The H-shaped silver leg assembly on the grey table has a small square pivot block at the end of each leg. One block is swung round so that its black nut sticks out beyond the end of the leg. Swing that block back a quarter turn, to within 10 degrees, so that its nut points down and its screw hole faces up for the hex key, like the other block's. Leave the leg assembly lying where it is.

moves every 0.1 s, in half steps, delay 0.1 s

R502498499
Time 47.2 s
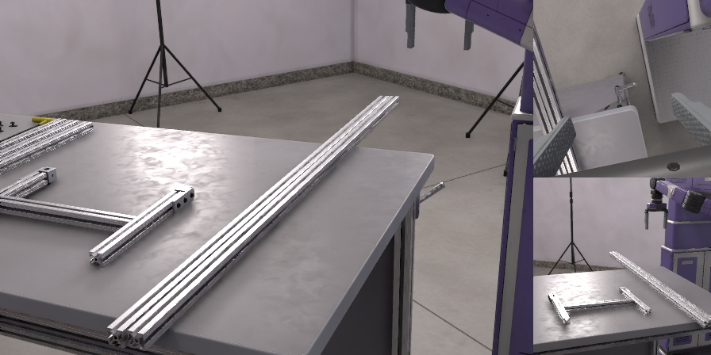C521 R591571632500600500591500459110e571525552

R494500494501498502500
R481502489502494503494
R466504481502488503500
R452506474503484505488
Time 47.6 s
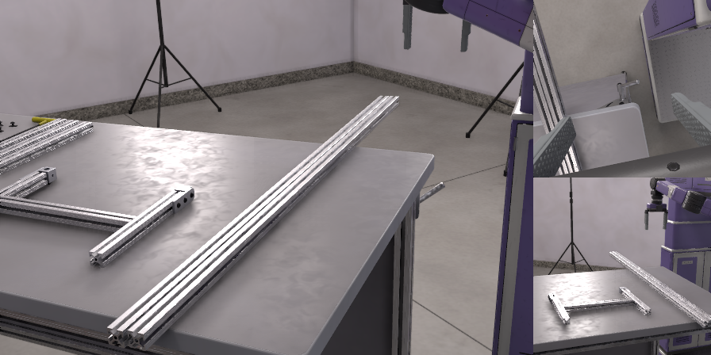C521 R588572630499600501592502462110e570525550

R438508466504480509500
R426510459504476509493
R416514454506472510500
R408516450508468512494
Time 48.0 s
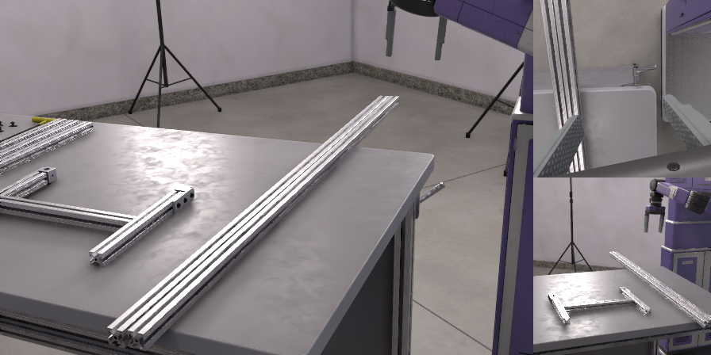C521 R575574624493600503597507475091e562524541

R405516449506468513500
R404516447506468513493
R404516447506468513500
R404516447506468513493
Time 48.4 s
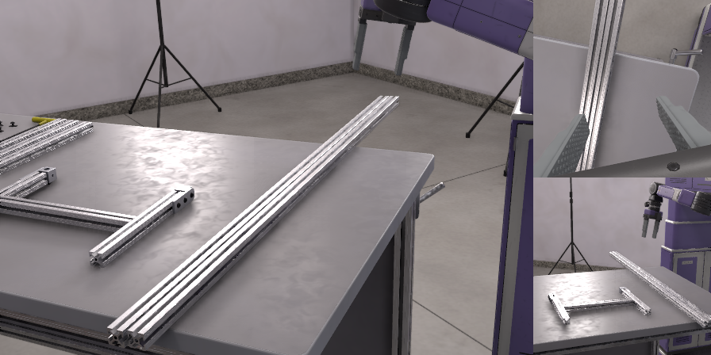C521 R551579611482598505598518503078e555524526

R405518449506468513500
R406520446506468513493
R407520448506470513500e483514451
R406520446506470513494e484518456
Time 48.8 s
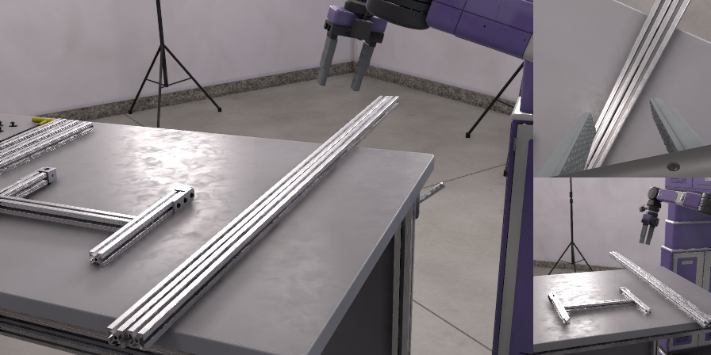C521 R530583600471596504592527527064e550525514

R405522449508468512500
R407522448508468512493
R406524446506468513500
R407524448507468515494
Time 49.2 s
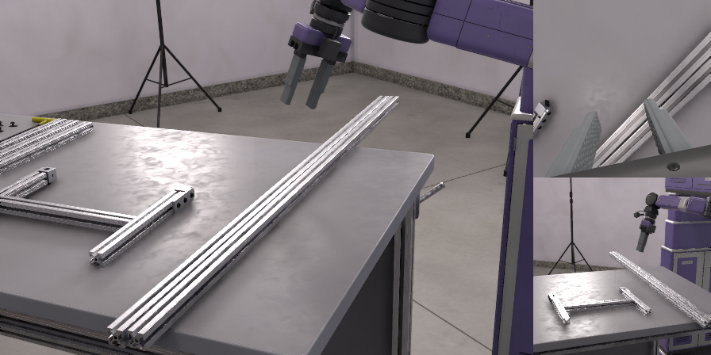C521 R509589589463593501581532550051e547529505

R409526447507468515500
R409528447506468513500
R410530448506468513500
R412532447506468513500
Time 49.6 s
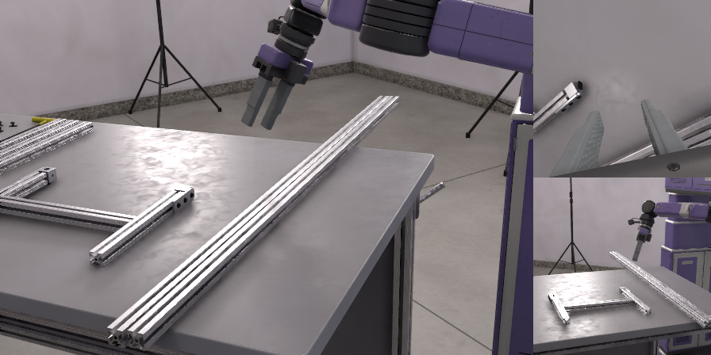C521 R488596577455589495562536569045e545533500

R415532450506470513500
R423534454506472513500
R432532461505478511500
R443530467503486508500
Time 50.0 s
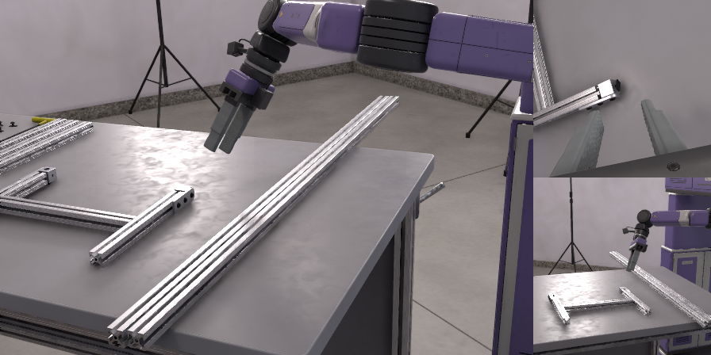C521 R469604566449585488542537583045e544539499

R459524477
R472518482501498502500
R484508489
R495500496
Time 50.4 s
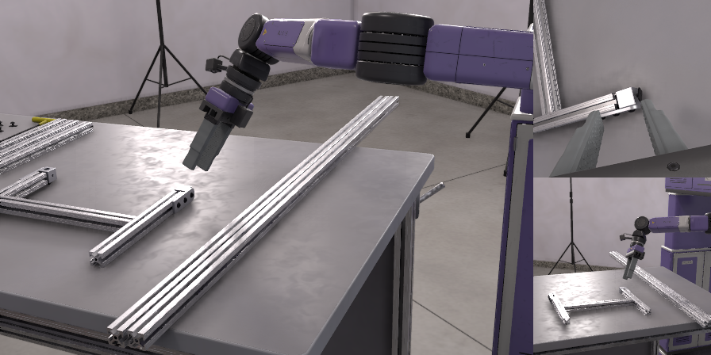C521 R460609561448584486537537585045e543545500

hold
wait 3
R503494501
R504494500
R504494500
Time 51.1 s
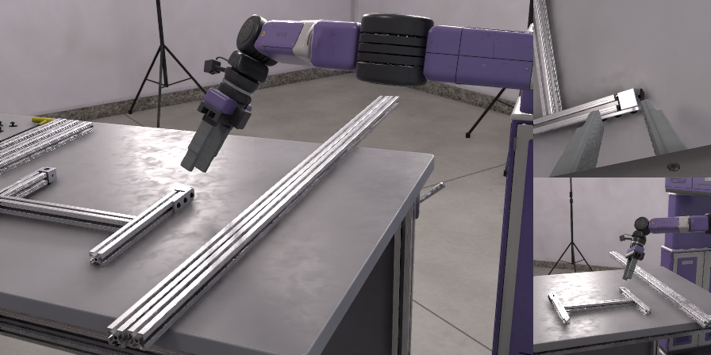C521 R460609561448584486537537585045e543545500

hold
hold
hold
R497506507501500502500
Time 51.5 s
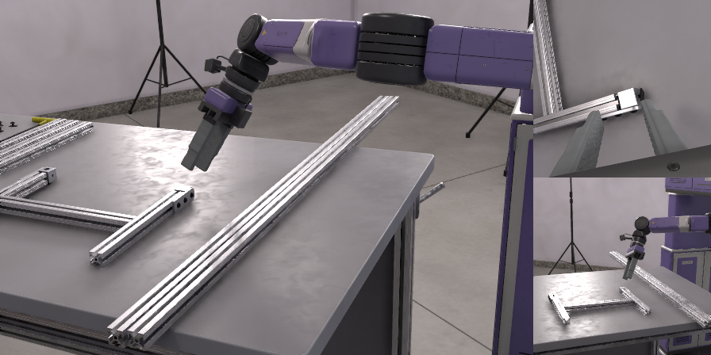C521 R460609561448584486537537585045e543545500

R490518514500500504500
R483528514502500506500
R480532510503502508500
R481530503
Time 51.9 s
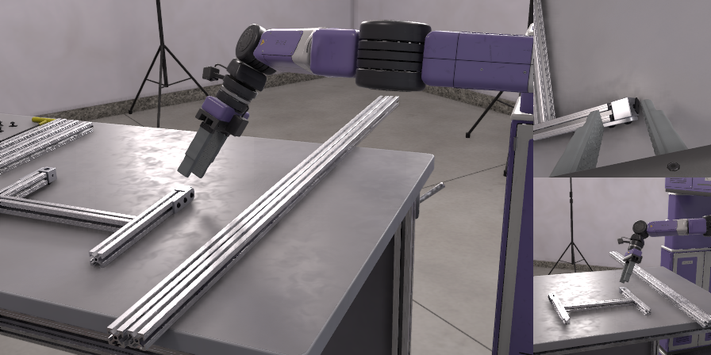C521 R457614564445583487536537585045e543548503

R484524501501500502500
R487520499
R493518497
R498514497
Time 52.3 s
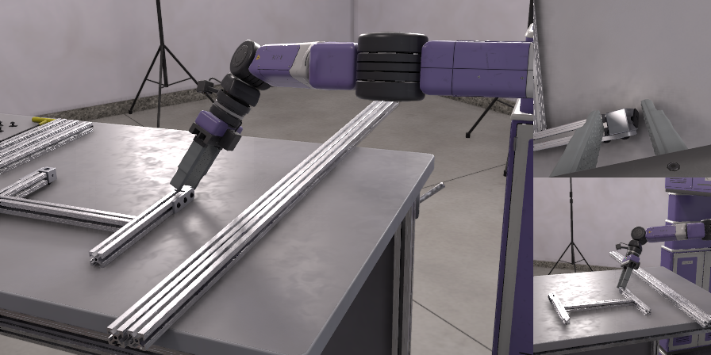C521 R453620564444582488536537586045e543552505

R499512498
R499514498502500499460
R499514498502500499460
R501514497502500499460
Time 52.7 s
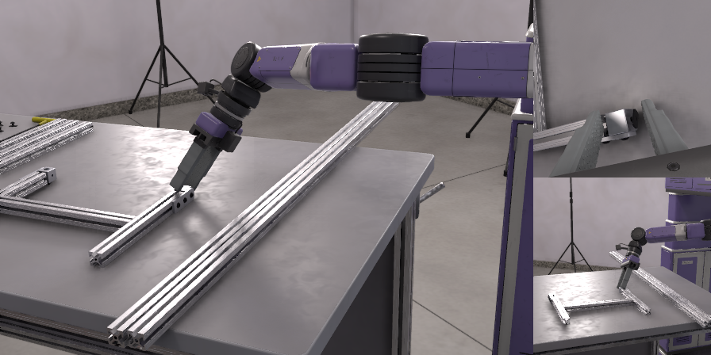C521 R453620564443581487535539585036e543553506

R503514501503502498490
R503514501502502496490
R501514502501500497490
hold
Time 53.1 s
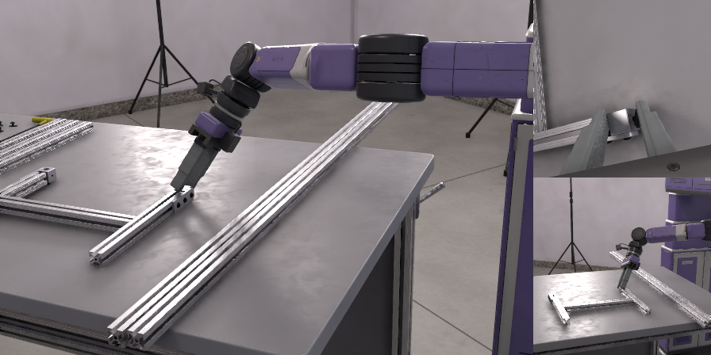C521 R453620563443581487535538585033e543553505

R501514502502500499500
hold
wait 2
R502512503489500502500
R504510507477500508500
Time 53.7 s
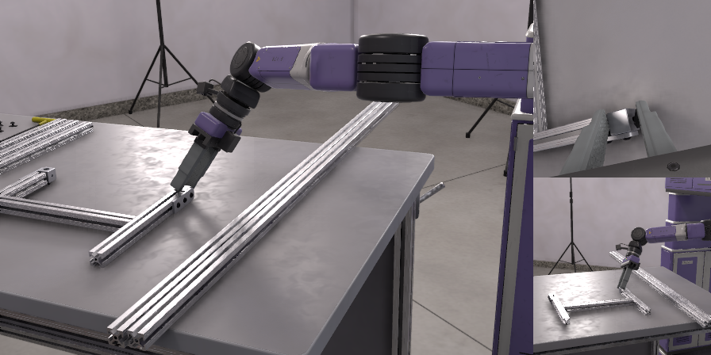C521 R453620563443581486535539585033e543553505

R505508508469500511500
R505508508469500511500
R505508508469502511500
R505506508470502509510
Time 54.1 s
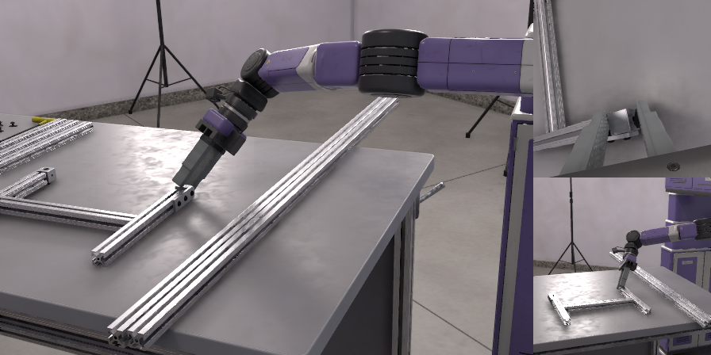C521 R453620565436570468530560574033e546554517

R506506506483502506503
R503506505
R504496507508502495500
R504486507518500491500
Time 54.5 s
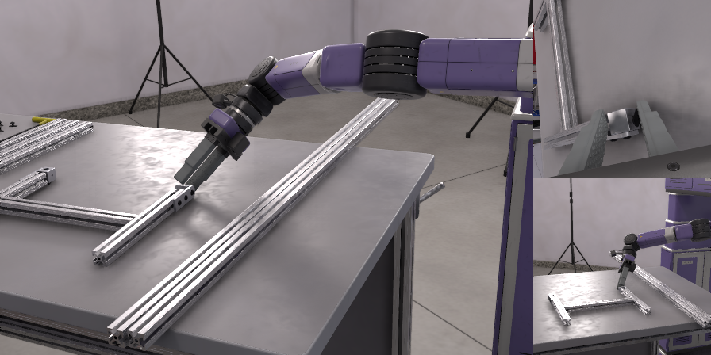C521 R454619565434564462528569567035e548556525

R504480502524500489500
R502480496530500488500
R501490490530500488500
R500498488528502489500
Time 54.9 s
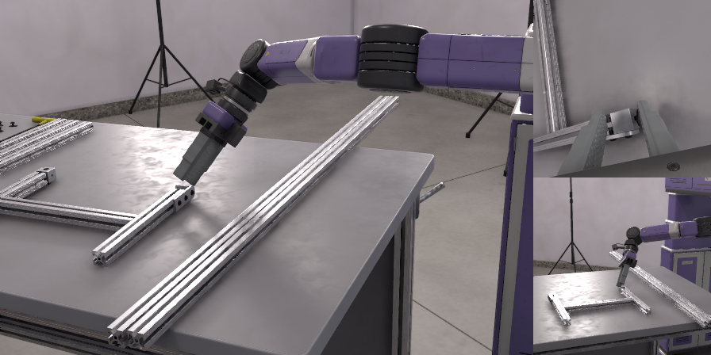C521 R454616566440576475533552579036e545552516

R499504487521500491500
R497508485511500495500
R500512493
R498512494
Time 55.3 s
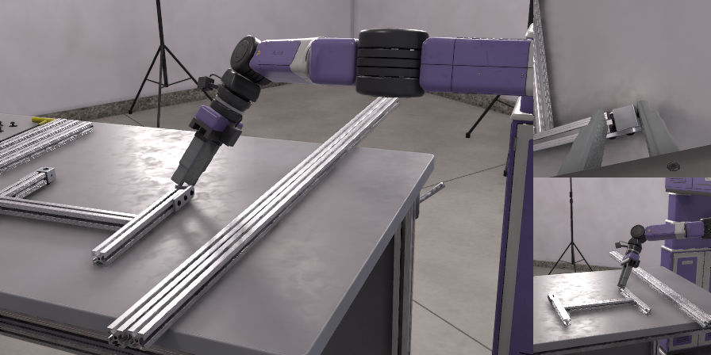C521 R454617564444581486536540584036e543551506

R499504498500500500500
hold
R501500497500500500464
hold
hold
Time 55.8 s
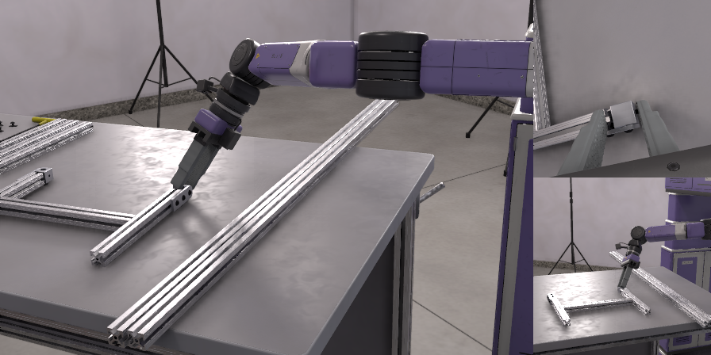C521 R453619563444582486536539585033e543552506

hold
hold
hold
R502498499492500503500
R502498499483502506500
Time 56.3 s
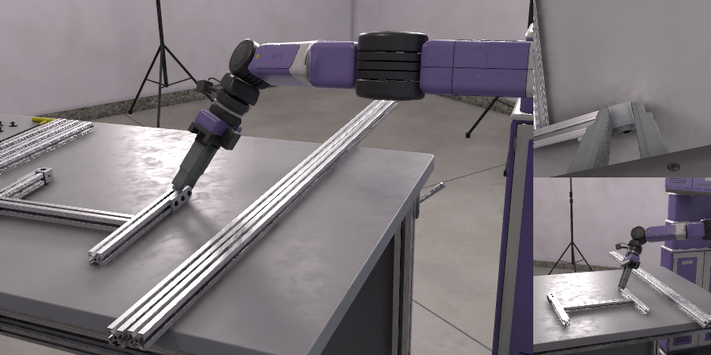C521 R453619563444582486536539585025e543552505

R502496499475502509500
R503498501470502512500
R503498501468502513500
R503498501466502514500
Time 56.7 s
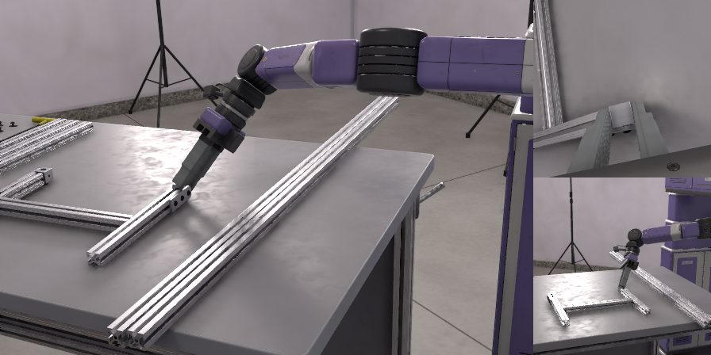C521 R453619563438573471532557576025e545552513

R502498499466502514500
R502498499468502513500
R502498499468502513500
R502498499468502513500
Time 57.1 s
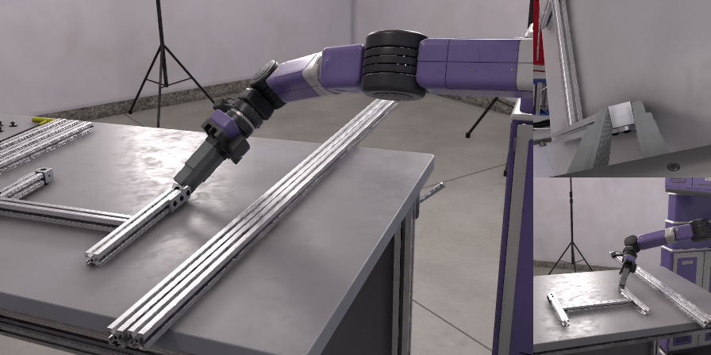C521 R453619563431558456526576560025e548556525

R502498499466502514500
R502496499468502513500
R503496501472502511500
R503496501479500509510
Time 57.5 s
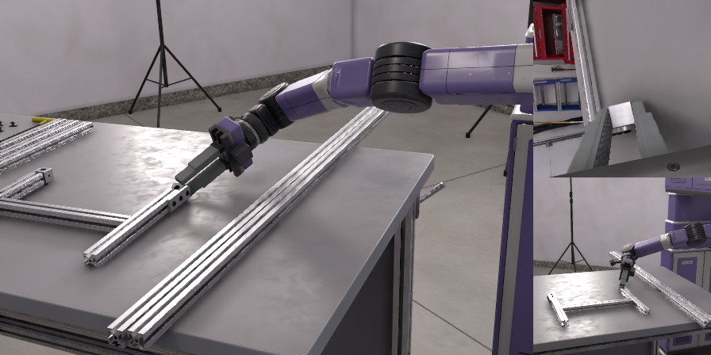C521 R453619563426539445518590541025e553564536

R503494501487500506507
R503500501496502500500
R503504501
R503500501502500499500
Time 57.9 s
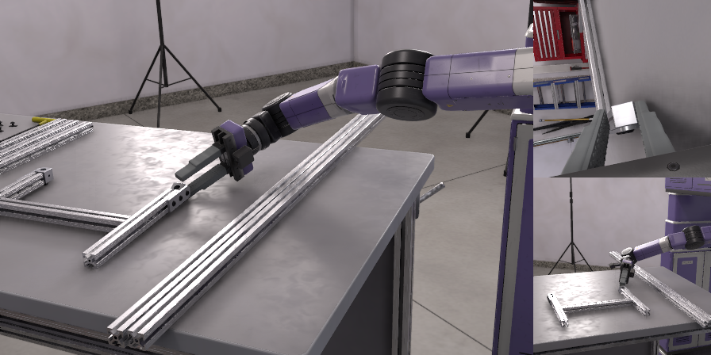C521 R453618563425532443515593533032e557568540

R503498505508500495500
R505496508518498491500
R508494512526496488500
R505490508531496485500
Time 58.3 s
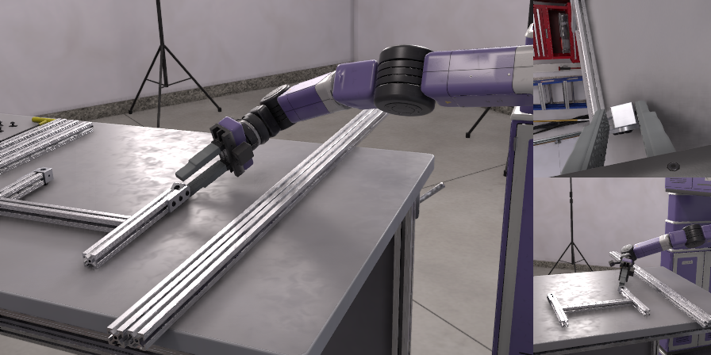C521 R454619564427540445518589541032e556566539

R503486505531496482500
R504486502531496482500
R503488501530496483500
R500488496530498483500
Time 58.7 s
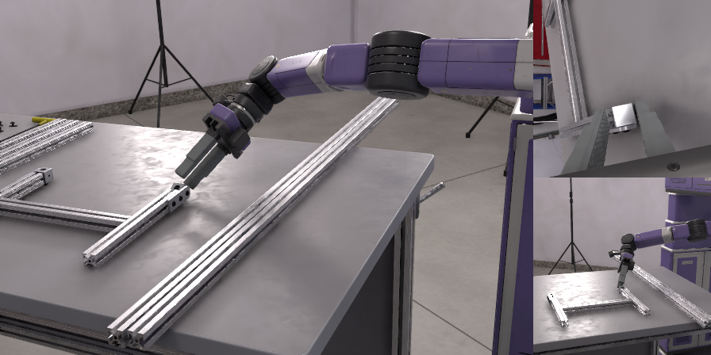C521 R454616565435561454527575561032e551558532

R501490494531498482500
R500490493531496482500
R498492494530498481500
R497492492530498481500
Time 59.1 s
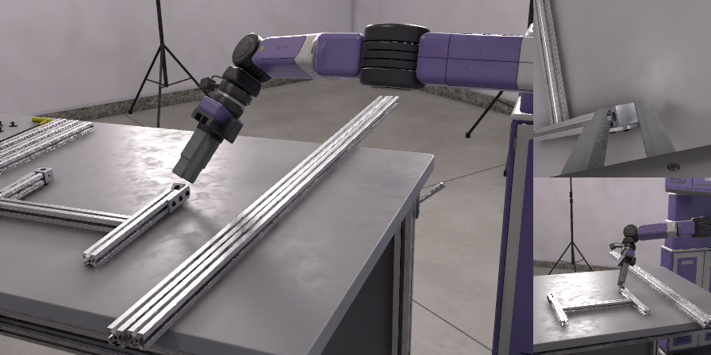C521 R454615564445578469534554577032e547552522

R499492491530498483500
R499492491530498483500
R499492491530498481500
R497494492530498481500
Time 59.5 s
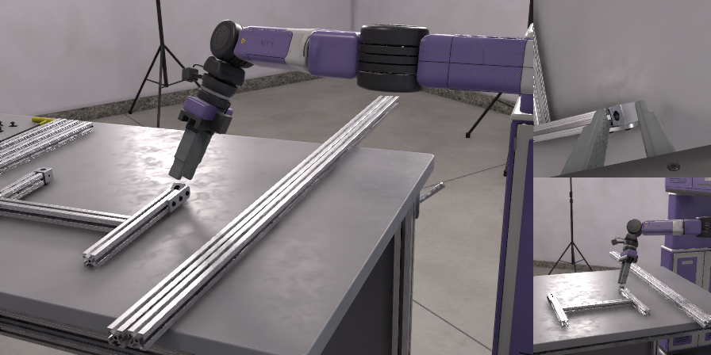C521 R453614562457590488539531587032e545551514

R499496491530500483500
R499496491530500483500
R499494491525500484500
R500496496519500488500
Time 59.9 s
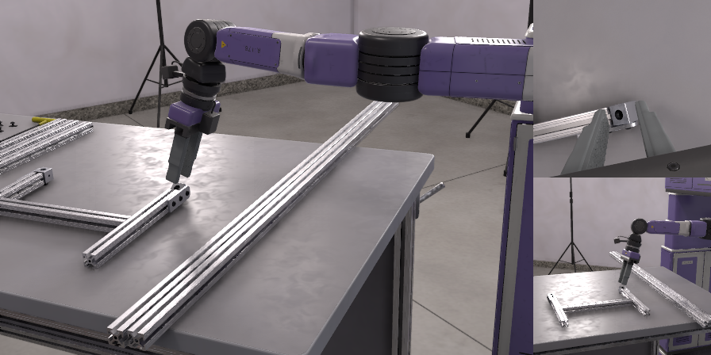C521 R452613561470595508541505591032e544551508

R501496497510500494500
hold
hold
hold
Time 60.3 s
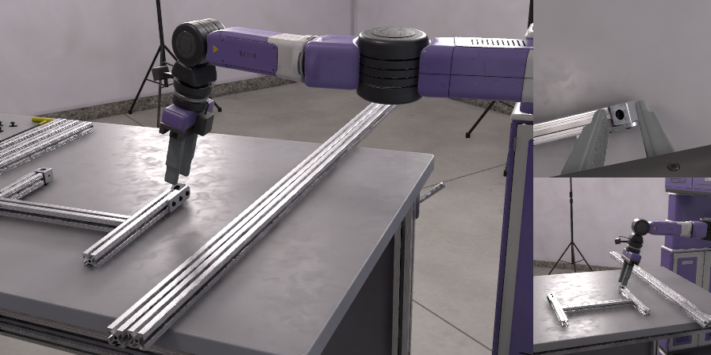C521 R452613560475596515541497591032e544552509

R494506487499498503500
R488514477500496504500
R491524482
R501530497
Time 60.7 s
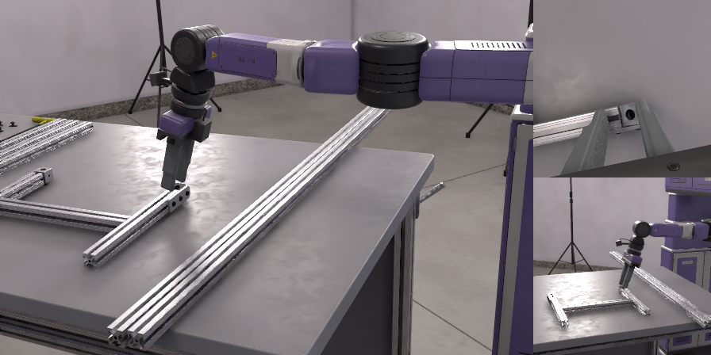C521 R450616557473595514539498592032e543553506

R505540508
R507552515
R510556520
R511556521
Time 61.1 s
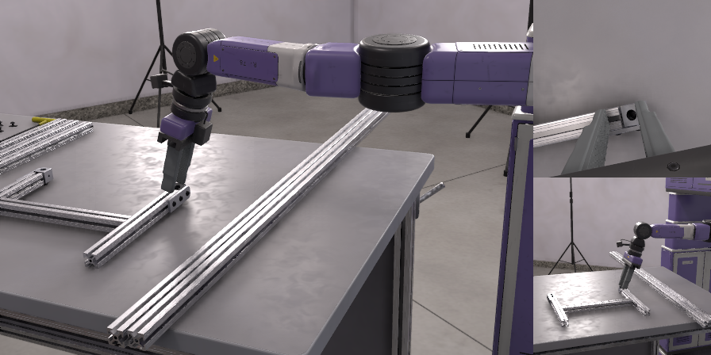C521 R450616559472595516539496592032e543554505

R506552510
R506548510
R505538508
R505526504
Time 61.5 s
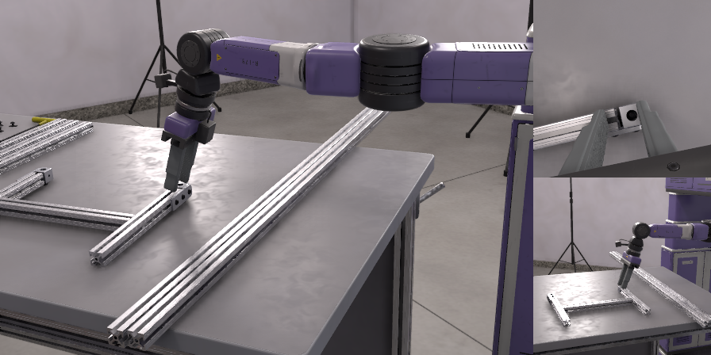C521 R451617560471595514539498592034e543554507

R505524504
hold
hold
R504502502
R503480501502500499517
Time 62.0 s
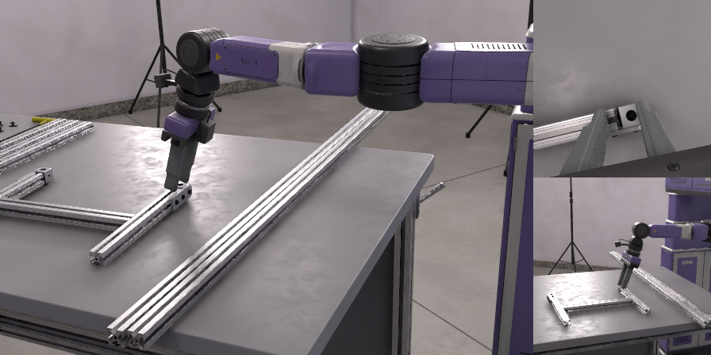C521 R451617561472595514539498592033e543554507

R503456498500500500500
R506436498500500500540
R509436499500500500525
R509442496500500500508
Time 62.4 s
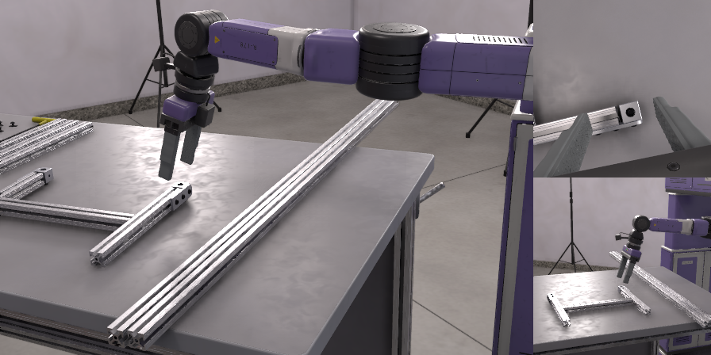C521 R452607561472595514539497592075e543550506

R509456496
R508470497
R505484497
hold
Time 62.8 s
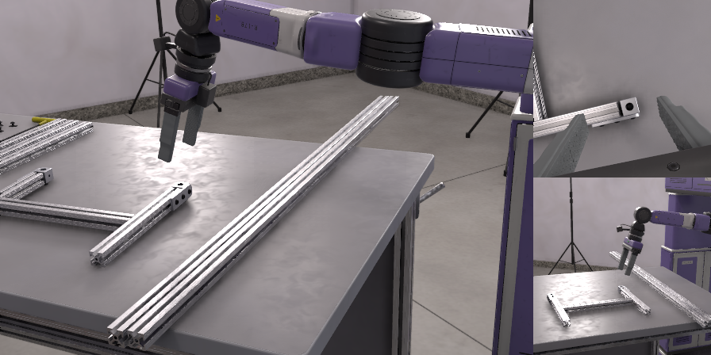C521 R453599560473595514539498592079e544545505

hold
hold
R503498501
hold
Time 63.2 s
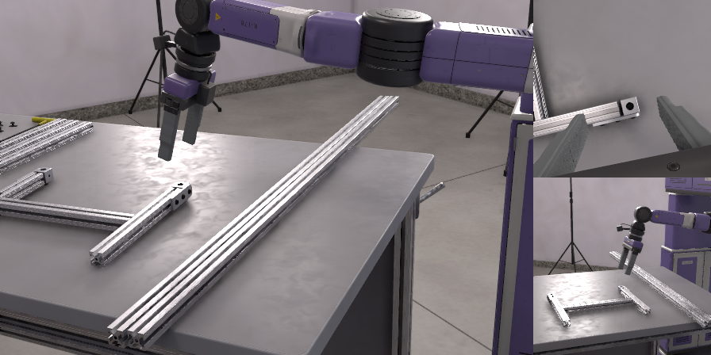C521 R453599560473595514539498592079e544545505

hold
hold
hold
hold
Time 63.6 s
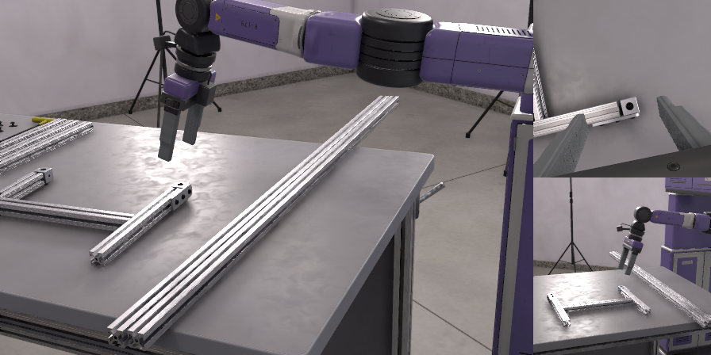C521 R453599560473595514539498592079e544545505

done
